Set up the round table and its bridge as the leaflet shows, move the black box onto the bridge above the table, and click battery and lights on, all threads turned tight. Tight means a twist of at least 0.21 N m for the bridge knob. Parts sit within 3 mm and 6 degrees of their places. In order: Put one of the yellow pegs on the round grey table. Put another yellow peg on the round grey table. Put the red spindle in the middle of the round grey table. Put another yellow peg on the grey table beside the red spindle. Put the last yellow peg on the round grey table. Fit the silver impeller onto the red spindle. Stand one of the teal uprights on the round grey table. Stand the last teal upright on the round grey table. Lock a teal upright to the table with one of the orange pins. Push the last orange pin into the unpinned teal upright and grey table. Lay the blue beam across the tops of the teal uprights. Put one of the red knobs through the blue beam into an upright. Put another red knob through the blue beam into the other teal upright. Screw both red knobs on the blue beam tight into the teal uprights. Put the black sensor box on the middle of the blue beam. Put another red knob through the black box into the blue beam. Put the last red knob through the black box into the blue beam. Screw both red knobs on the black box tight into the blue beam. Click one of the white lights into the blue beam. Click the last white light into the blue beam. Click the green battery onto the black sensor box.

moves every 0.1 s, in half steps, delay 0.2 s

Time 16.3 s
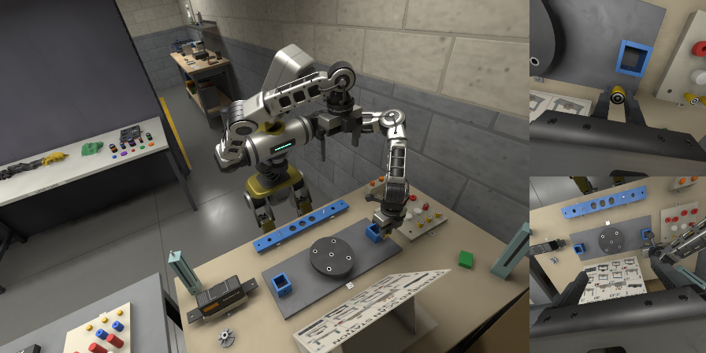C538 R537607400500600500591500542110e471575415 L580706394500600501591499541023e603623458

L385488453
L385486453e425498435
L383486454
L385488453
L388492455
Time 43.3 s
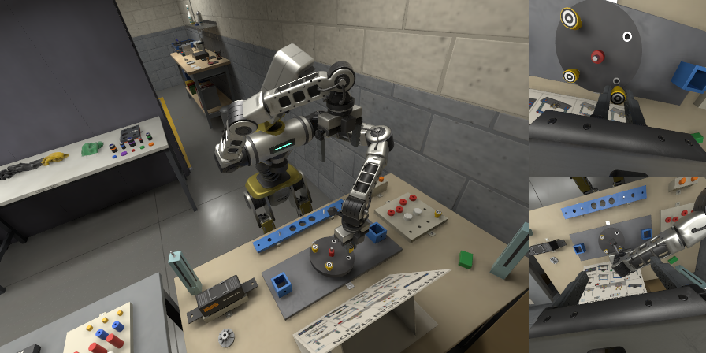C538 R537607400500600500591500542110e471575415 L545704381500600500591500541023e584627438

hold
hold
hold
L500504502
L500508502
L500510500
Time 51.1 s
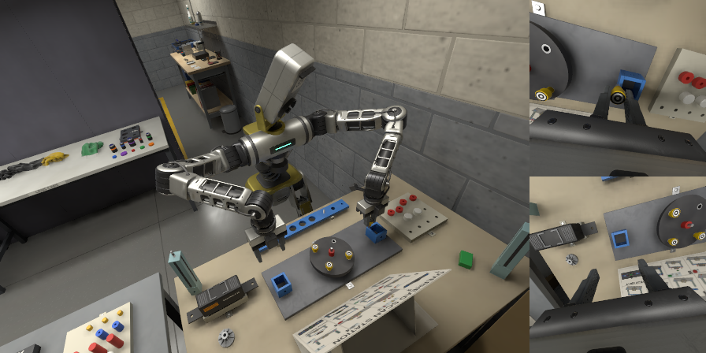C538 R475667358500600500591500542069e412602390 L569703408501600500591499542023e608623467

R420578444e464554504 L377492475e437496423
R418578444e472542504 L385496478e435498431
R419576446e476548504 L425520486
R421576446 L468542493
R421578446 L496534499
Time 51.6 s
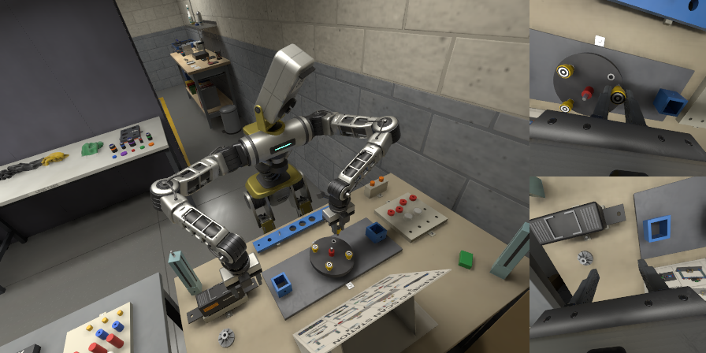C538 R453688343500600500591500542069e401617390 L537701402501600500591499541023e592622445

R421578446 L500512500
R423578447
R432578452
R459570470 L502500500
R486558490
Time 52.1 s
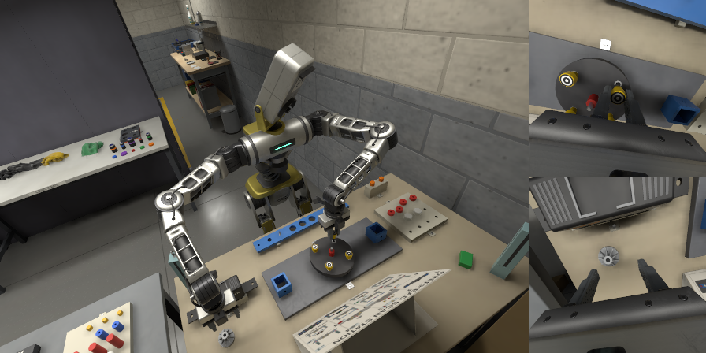C538 R431709328500600500591500542069e400629389 L535707401500600500591500542023e589625442

R502532498e511506494
R504510499
hold
hold
hold
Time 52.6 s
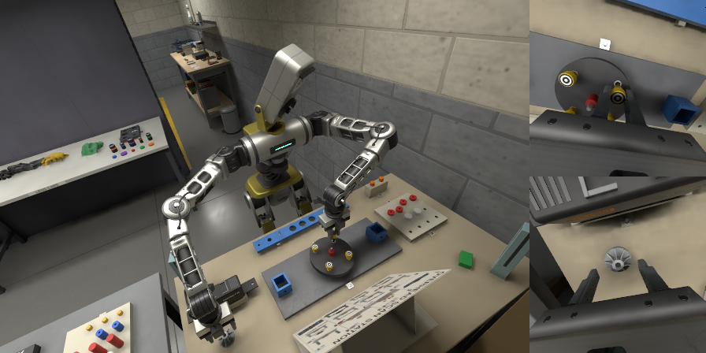C538 R428720326500600500591501542069e404634387 L536707401500600500591500542023e589625442

L500504500
L500508500
L500510500
L500510500
L500512500
L500512500
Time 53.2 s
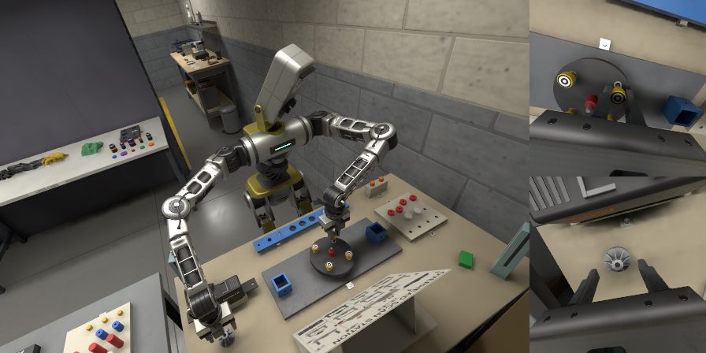C538 R428719326500600500591501542069e404634387 L536709401500600500591500542023e588627442

L500510500
L500510500
L500510500
L500510500
L500510500
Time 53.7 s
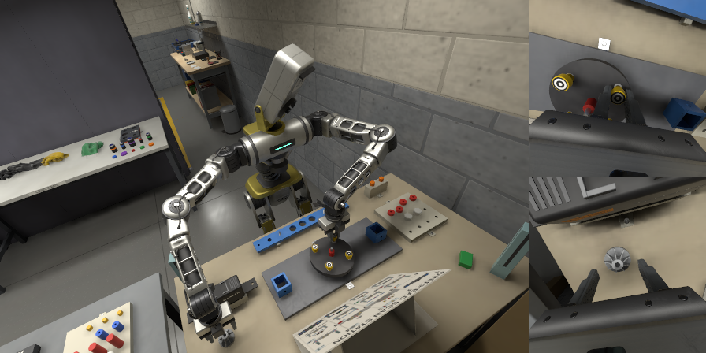C538 R428719326500600500591501542069e404634387 L536711401501600500591500542023e588628441

L500510500500500502500
L500506500
hold
hold
R500524500 L500504500500500500514
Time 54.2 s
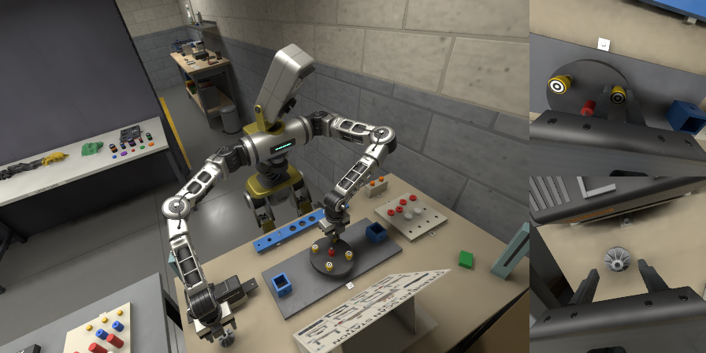C538 R428719326500600500591501542069e404634387 L536713401500600500591500541023e588630441

R500546500
R500554498500502498500
R498546498
R498528500
R500510500500500500473
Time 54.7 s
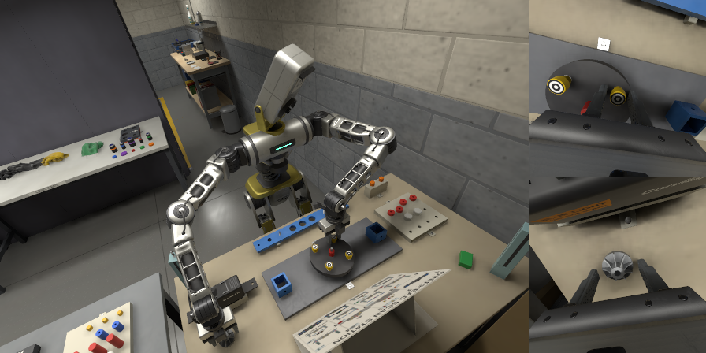C538 R428728326500600500591500541069e406638386 L536714401500600500591500541037e588630441

hold
hold
hold
R500494500 L500496500
R502468502 L500478500
R511442506 L500456500
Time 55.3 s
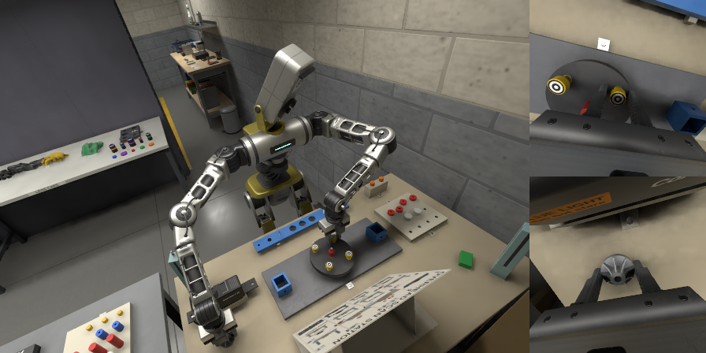C538 R428731326500600500591500541055e407640385 L536714401500600500591500541037e588630441

R544440525e481458507 L502438502
R580452546e490460504 L512432500
R600462559e502468500 L547434491e506474509
R605466562e511474494 L582442483e540468546
R605470562e519482491 L604450482
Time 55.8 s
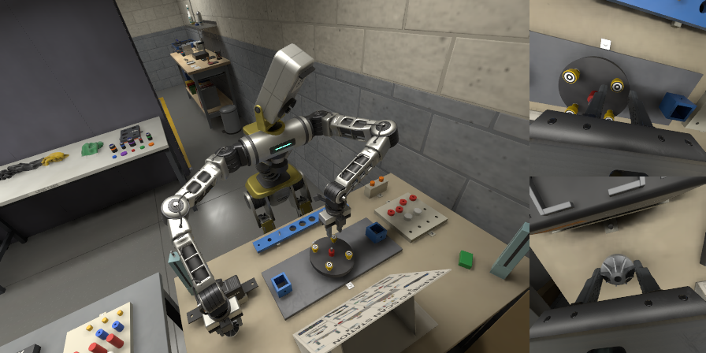C538 R437719331500600500591500541055e404632387 L537702401500600500591500541037e590623444

R605468562e532478485 L610452481
R605468562 L608452479
R605470562 L608454479
R605470560 L608454481
R605468560e566482480 L608454481
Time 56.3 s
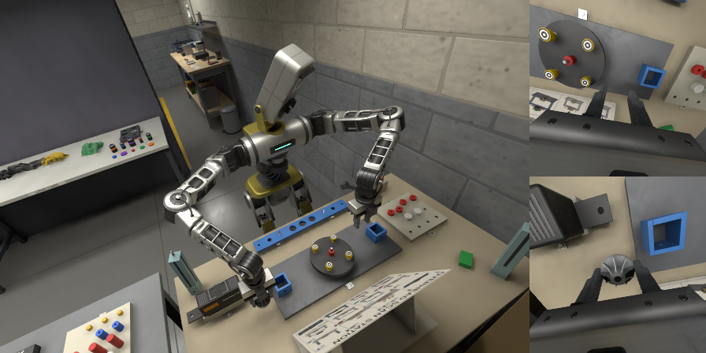C538 R465711348500600500591500541055e410626384 L563687396499600500591501541037e600618456

R605468560e572476483 L606454479
R605468560e579478486 L600458480
R603470561e583482489 L581466485
R605470560e588482494 L557476491
R605474562 L530488495
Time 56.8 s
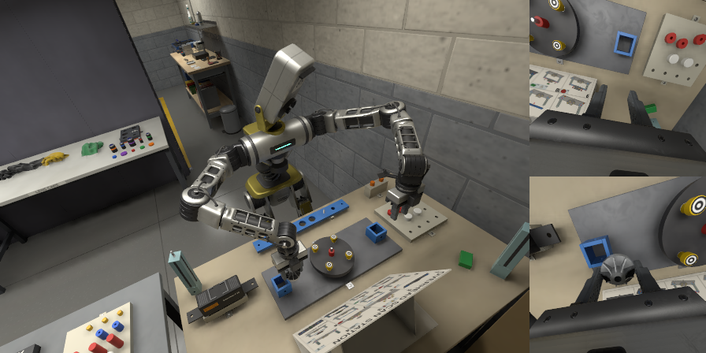C538 R496702366500600500591500541055e432620379 L594674391499600500591501542037e604616462

R605478562
R605490562 L500498498
R596504556e600506517
R562528537
R525542514
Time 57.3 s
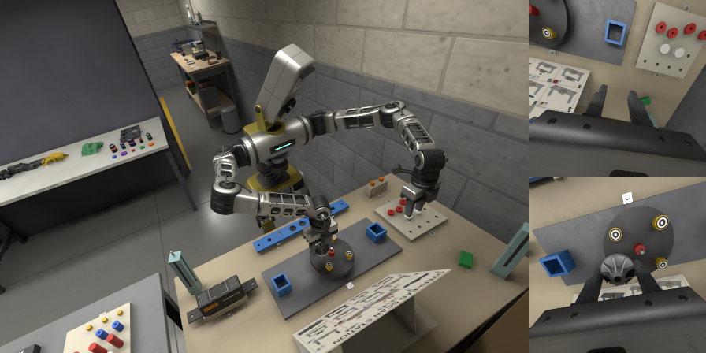C538 R522696381500600500591500541055e453618380 L599672390500600500591500541037e603616462

R504532501
R500512498
hold
R498500500
hold
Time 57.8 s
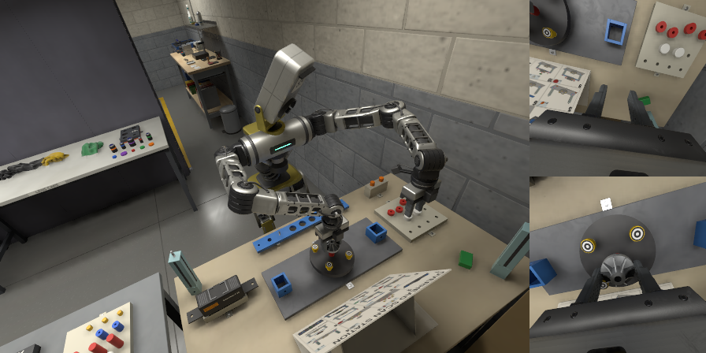C538 R530703386501600500591499541055e463622381 L599672390500600500591500541037e603616462

R500504500
R500508500
R500510500
R500510500
R500510502
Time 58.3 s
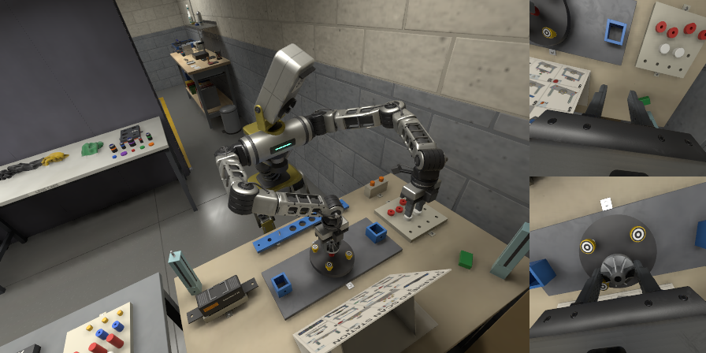C538 R530705386501600500591499541055e463623381 L599672390500600500591500541037e603616462

R500510500
R500510500
R500512500
R500512500
R500510500
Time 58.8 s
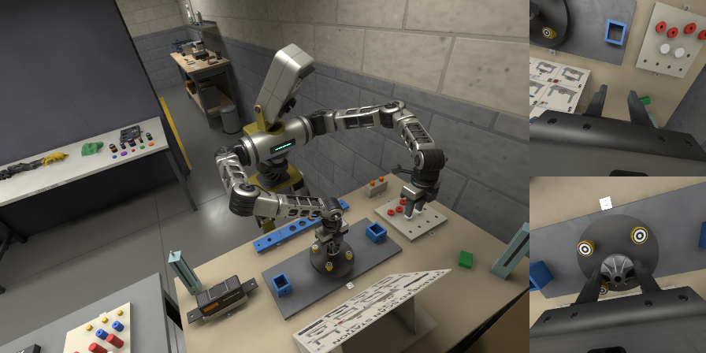C538 R530707386501600500591499541055e463624381 L599672390500600500591500541037e603616462

R500510500
R500510500
R500506500
hold
hold
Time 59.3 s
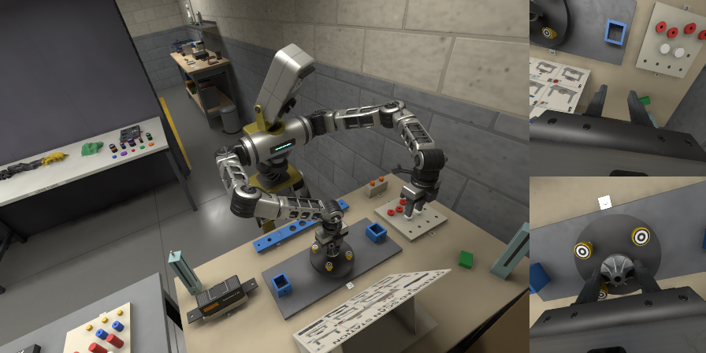C538 R530710386501600500591499541055e464626381 L599672390500600500591500541037e603616462

R500500500
hold
hold
hold
R500500500500500500515
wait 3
R500492500 L491500495
R500474500 L467494485
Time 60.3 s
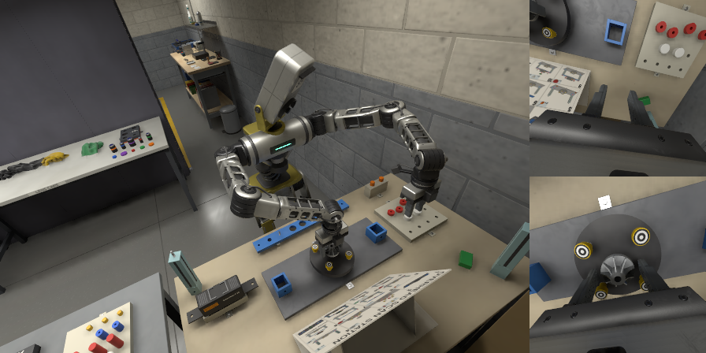C538 R530710386501600500591499541070e464626381 L599672390500600500591500541037e603616462

R500454498 L439488471
R500442500 L415484461
R489436496500498500500 L402484455e453486447
R461434482 L397482453e445484444
R430436467 L406482456e445488448
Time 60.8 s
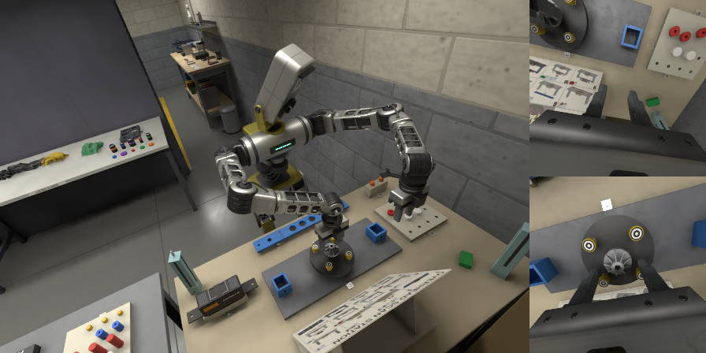C538 R530699386501600500591499541070e462622381 L585669383500600500591500541037e599615455

R408444456 L426486465e456494462
R397454451 L452492479e470496474
R393458450 L480496491
R393458450e395484515 L495498497
R393458452e400488522
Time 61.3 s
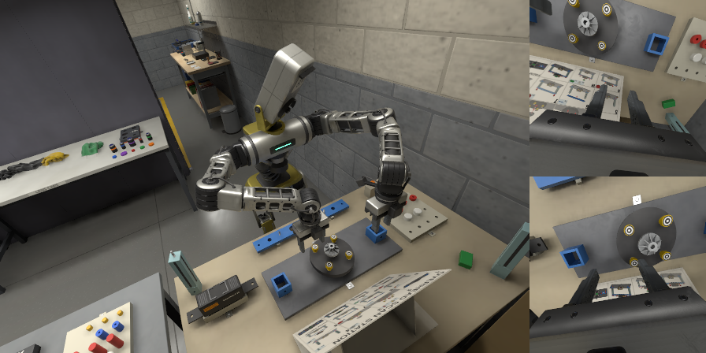C538 R508684376501600500591499542070e440613380 L565666374500600500591500541037e586612443

R391456450e405496527
R393456448e410502530
R393458450e418504533
R393458450e428506534
R393458448e437510534
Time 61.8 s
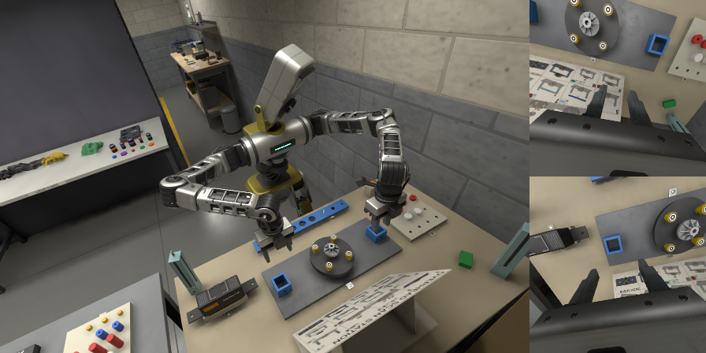C538 R479672362501600500591499542070e413611386 L565665374500600500591500541037e586612443

R393458448e446508533
R393456448
R393456448
R393458448
R393456448
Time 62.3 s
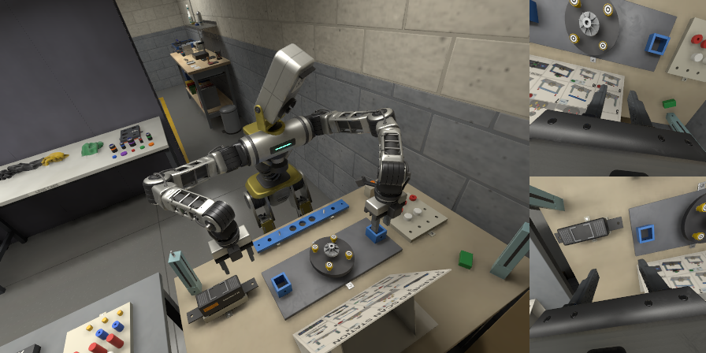C538 R450661349501600500591499542070e396614395 L565665374500600500591500541037e586612443

R393456448
R395458448e499488506
R403462452
R423468462
R449478474
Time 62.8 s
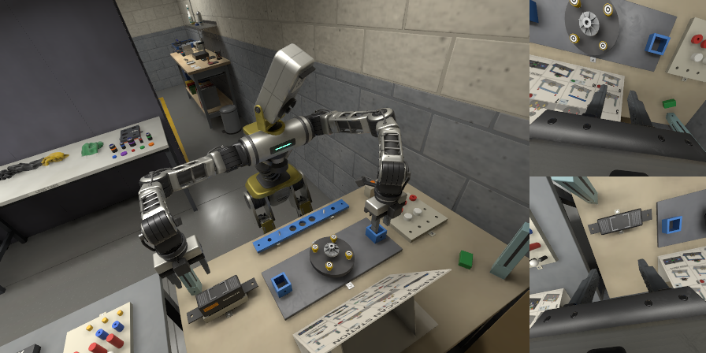C538 R422649336501600500591499542070e392615398 L565665374500600500591500541037e586612443

R477490485
hold
hold
hold
hold
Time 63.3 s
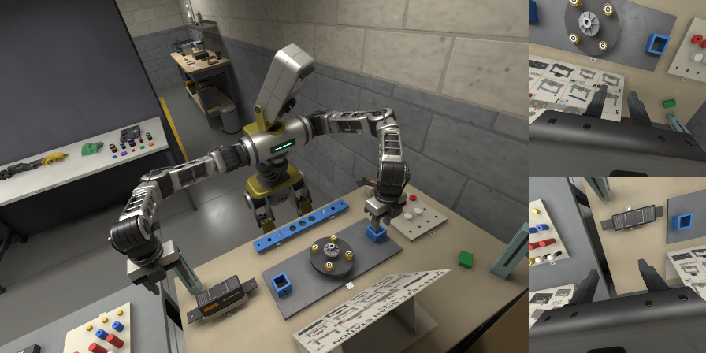C538 R412646331501600500591499542070e394613397 L565665374500600500591500541037e586612443

B499500499
B497500493
B493500485
B488500475
R496498503 L498498500 B483500466
B479501458
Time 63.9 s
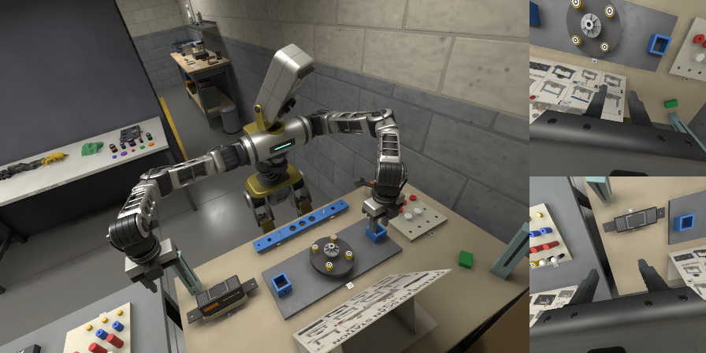C538 R407646335500600500592500539070e389613404 L561666373500600500592500539037e583612441

R496500503 L498500500 B476501450
L498500500 B473502443
B470502437
L498498500500502500500 B467502432
B464502427
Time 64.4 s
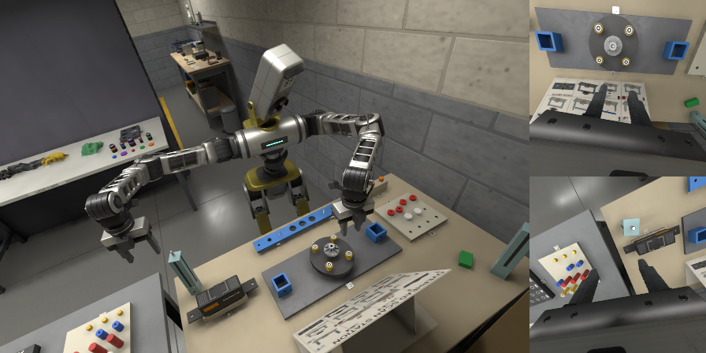C538 R380646360500600500597500524070e374613428 L538666373500600500597500524037e571612437

R498500502 B462503423
B461503420
R500498502 B461503418
B461503418
R500500500500502500500 B461503418
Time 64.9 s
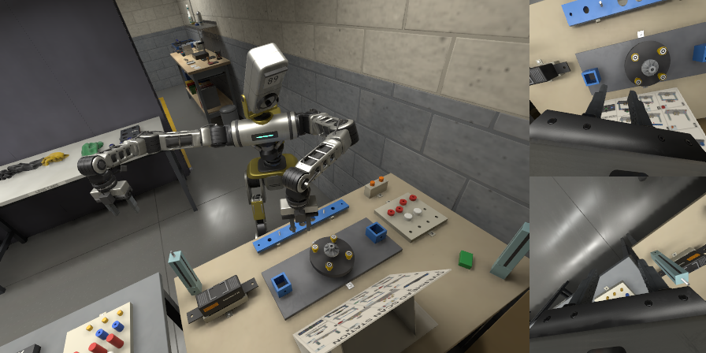C538 R343646413500600500600500496070e356613480 L499665381500600500600500495037e548612434

L500500500 B461503420
R502500500500500500500 B463503422
B465502426
B467502431
B469502436
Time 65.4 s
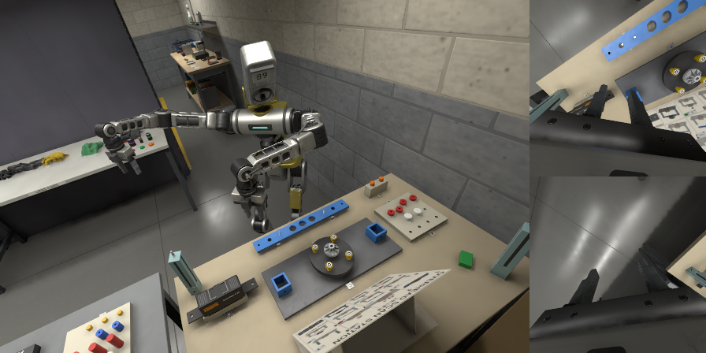C538 R321646479500600499594499466070e354613539 L460665402500600500594500465037e523612438

L502500500 B472502442
R500498498 B475501450
R499500496 L502502498 B479501458
B483500465
B488500474
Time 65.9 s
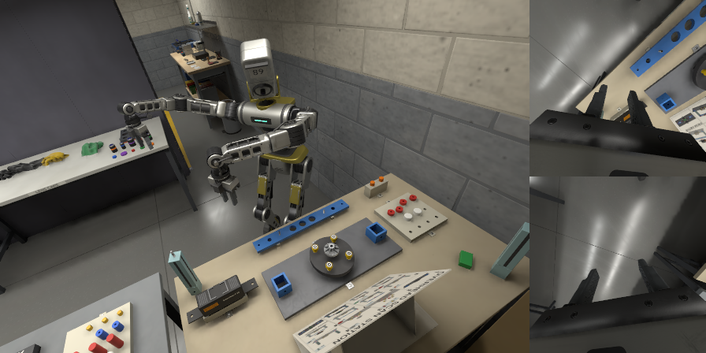C538 R319646532500600499584499445070e365613583 L437665426500600500583500445037e506612446

R500500498 B492500483
R499500496 L502500498 B497500492
B498500501
L502500498500498500500 B497500510
B495500519
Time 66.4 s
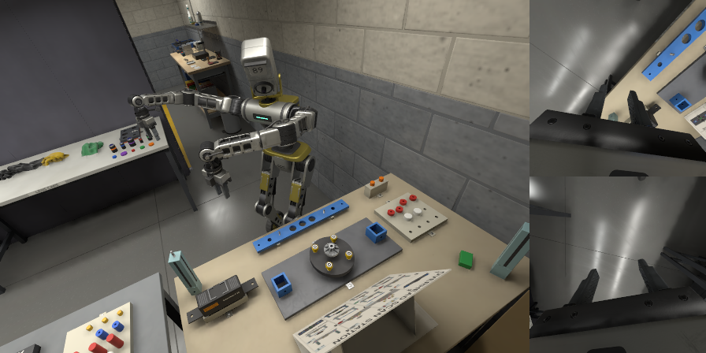C538 R321646552500600499578499438070e371613599 L430665436500600500578500438037e500612449

B492500527
R502500498 B489500535
R502500498500498500500 L502500500 B487499542
R502498498 B485499549
B483499555
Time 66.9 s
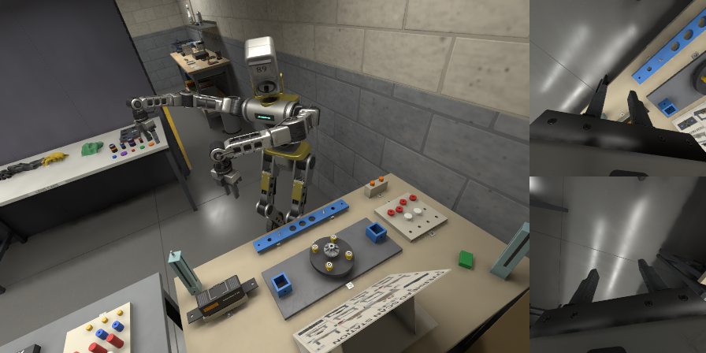C538 R324646540500600500583500444070e370613591 L442666433500600500583500445037e511612453

B481499562
L502500500 B479499567
R500500498 B478499572
B477498576
B476498579
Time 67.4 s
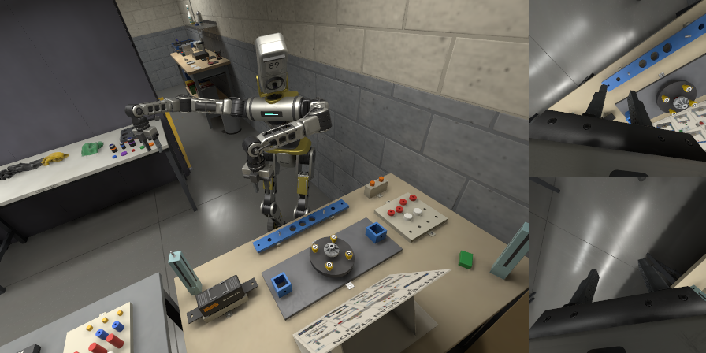C538 R337646512500600500593499464070e371613572 L475666433500600500593500464037e538612467

B475498581
B475498583
B475498583
R500500500 L500500500 B475498583
B475498582
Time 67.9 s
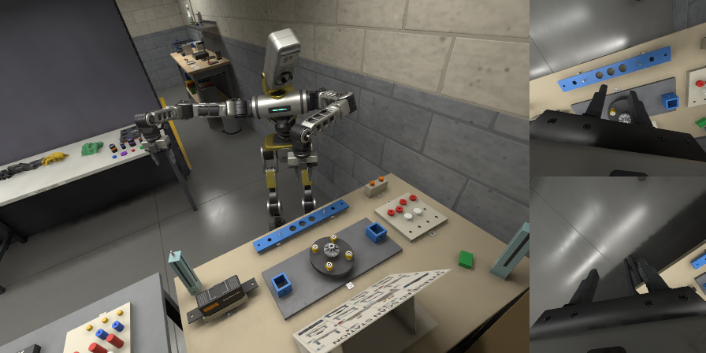C538 R364646479501600500600499494070e379612547 L519666445500600500600500493037e570612496

B476498580
B477499577
B478499574
B479499569
B480498564
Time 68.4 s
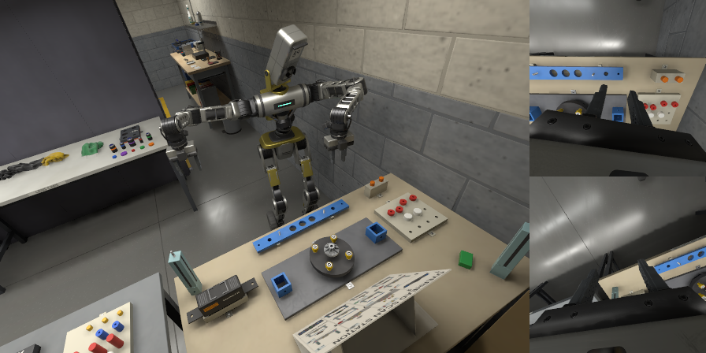C538 R400646456501600500597499524070e394612524 L558666470500600500597500523037e591612534

B482499558
R498500500 B485499552
L500500498 B487500545
R498500500 B489500538
B491500530
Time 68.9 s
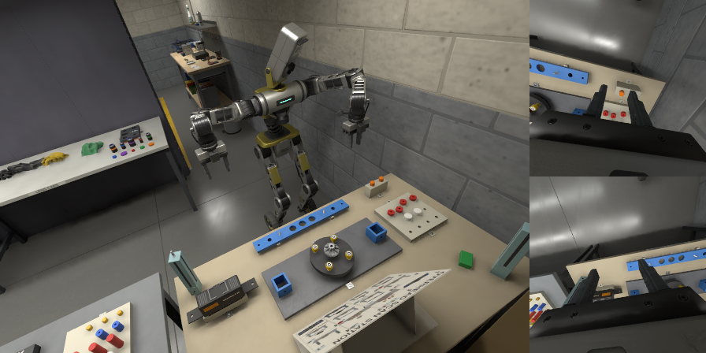C538 R431645446500600500589500546070e410612511 L582665496500600500589500545037e599612566

L498500500 B493499522
R498502498 B495500514
R496502501 L498500498 B499500505
B505500498
B514500493
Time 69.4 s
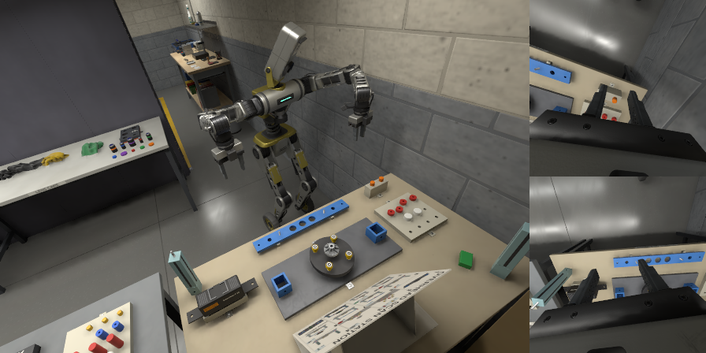C538 R446646444501600500584500555070e417613507 L590665509500600500584500555037e600612581

B525500489
B535500484
B543499480
R500502498500502500500 B551499476
L500500498 B558498473
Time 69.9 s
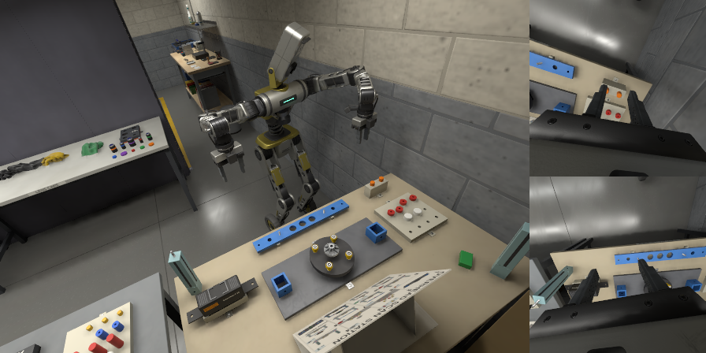C538 R446645438501600500585500552070e419613501 L592665498500600500586500552037e605612569

B563498471
B566498469
L498500498 B568498468
R498500500 B568498468
B567498468
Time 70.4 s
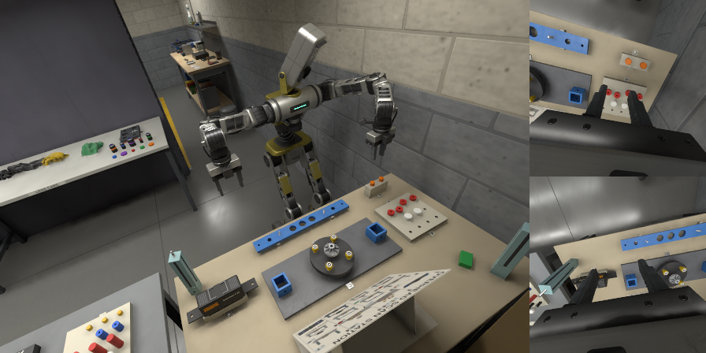C538 R444646417501600500591500542070e424613483 L596665461500600500590500543037e616612531

B564498469
B560498471
B555499475
B548499478
B540499481
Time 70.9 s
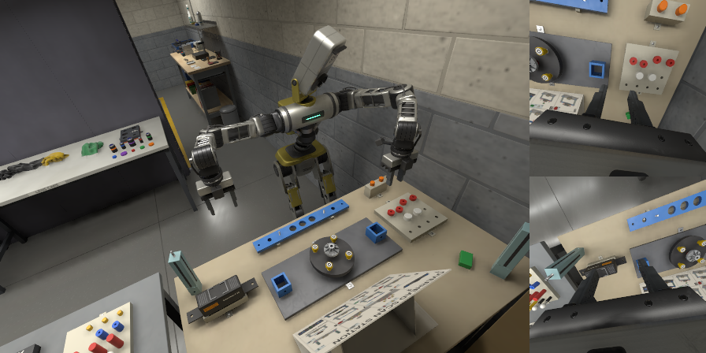C538 R439646391501600500595500530070e428613457 L596666416500600500595500531037e624612479

R502498502 L501498504 B530500485
B520500490
R502498502 B510500495
hold
hold
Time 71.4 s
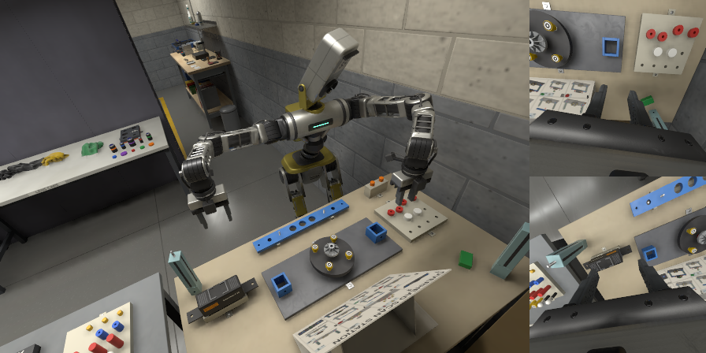C538 R437646380501600500597499525070e429613449 L594666397500600500597500526037e626612462

L500500500
hold
hold
hold
R498500500500498500497
